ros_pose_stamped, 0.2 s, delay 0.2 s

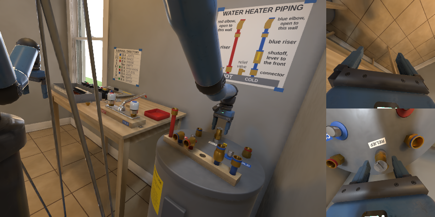R 571 -552 76, 0 0 -100, 65 76 0, 63. L 475 430 160, 10 6 -99, 0 100 6, 94. Camera -224 -239 387, 96 3 -28, 7 -99 13
right_pose: {position: {x: 0.5709, y: -0.5525, z: 0.0763}, orientation: {x: -0.348, y: -0.937, z: 0.000, w: 0.000}}
right_gripper: {position: 0.0626}
left_pose: {position: {x: 0.4749, y: 0.4297, z: 0.1599}, orientation: {x: 0.000, y: 0.998, z: 0.028, w: 0.053}}
left_gripper: {position: 0.0940}

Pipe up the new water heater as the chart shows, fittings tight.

right_pose: {position: {x: 0.5709, y: -0.5525, z: 0.0762}, orientation: {x: -0.048, y: -0.999, z: 0.000, w: 0.000}}
right_gripper: {position: 0.0226}
left_pose: {position: {x: 0.4750, y: 0.4297, z: 0.1599}, orientation: {x: -0.001, y: 0.998, z: 0.028, w: 0.053}}
